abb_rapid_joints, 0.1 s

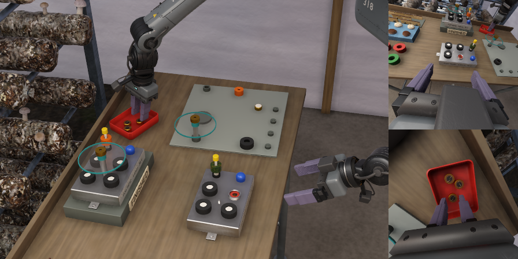R joints 60 48 -104 44 -42 6 -114, 509 -566 44, 13 -8 -99, 45 -88 13, 29. L joints 23 41 -109 120 52 -30 22, 277 11 162, 66 -56 -50, -64 -77 0, 94. Torso joints 638. Base. Camera 798 893 1111, -24 -75 -61, -94 33 -5
T_ROB_R: MoveAbsJ [60.1,48.1,-104.3,43.6,-42.1,5.7,-114.3], vmax, fine, tool0;
T_ROB_R: g_MoveTo 29.3;
T_ROB_L: MoveAbsJ [22.8,41.3,-108.7,119.5,52.0,-30.0,21.6], vmax, fine, tool0;
T_ROB_L: g_MoveTo 94.0;
Set_torso [638.5];
Set_base [0.0,0.0,0.0];

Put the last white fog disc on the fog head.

T_ROB_R: MoveAbsJ [63.4,55.4,-105.5,56.7,-43.8,1.6,-111.2], vmax, fine, tool0;
T_ROB_R: g_MoveTo 38.3;
T_ROB_L: MoveAbsJ [22.8,41.4,-108.7,119.7,52.0,-30.1,21.4], vmax, fine, tool0;
Set_torso [637.5];
Set_base [-0.1,0.1,0.0];
